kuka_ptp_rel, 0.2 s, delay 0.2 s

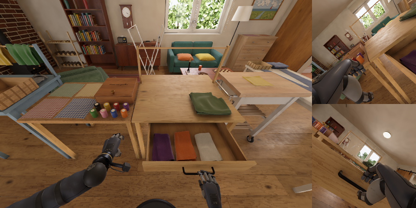R joints 6 55 -95 105 -83 -88 131, 298 -246 743, 74 0 -67, 67 0 74, 32, tips 15 23 124, 21 70 125, 4 70 125, -12 71 122, -27 73 109. L joints 0 53 -45 136 -21 -66 72, 420 199 870, 40 0 -92, -92 0 -40, 62, tips 15 -8 125, 21 -85 126, 4 -85 125, -13 -86 122, -28 -88 110. Torso joints 718. Base. Head 0 41. Camera 134 0 1437, 75 0 -66, 0 -100 0

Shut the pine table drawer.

R: PTP_REL {A1 0.19, A2 -0.15, A3 0.18, A4 -0.40, A5 0.18, A6 0.33, A7 0.21}
R: GRIP(32.1)
L: PTP_REL {A1 -0.45, A2 0.43, A3 0.17, A4 -0.11, A5 -0.51, A6 0.53, A7 0.62}
L: GRIP(62.3)
